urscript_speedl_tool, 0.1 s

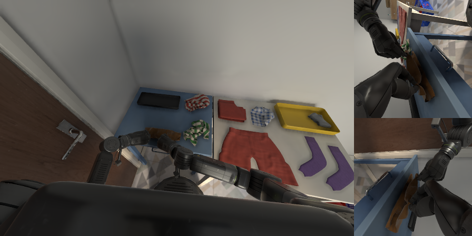R -55 637 292, 12 69 72, -99 -1 17, 0, tips 12 40 124, 17 52 124, 7 45 63, -10 43 55, -22 42 51. L -184 643 325, 6 69 72, -100 1 7, 0, tips 15 -40 124, 17 -53 124, 7 -45 63, -10 -43 55, -22 -42 51. Base. Head 5 55. Camera 1476, 0 82 58, 100 0 0

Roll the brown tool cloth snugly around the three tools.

speedl(in_tool([0.000, 0.000, 0.000, 0.00, 0.00, 0.00]), a=5) # right
rq_move(255) # right
set_thumb([0.000, 0.000, 0.000]) # right
set_index([0.000, 0.000, 0.000]) # right
set_middle([0.000, 0.000, 0.000]) # right
set_ring([0.000, 0.000, 0.000]) # right
set_little([0.000, 0.000, 0.000]) # right
speedl(in_tool([0.000, 0.000, 0.000, 0.00, 0.00, 0.00]), a=5) # left
rq_move(255) # left
set_thumb([0.000, 0.000, 0.000]) # left
set_index([0.000, 0.000, 0.000]) # left
set_middle([0.000, 0.000, 0.000]) # left
set_ring([0.000, 0.000, 0.000]) # left
set_little([0.000, 0.000, 0.000]) # left
set_base([0.000, 0.000, 0.00])
set_head([0.00, 0.00])
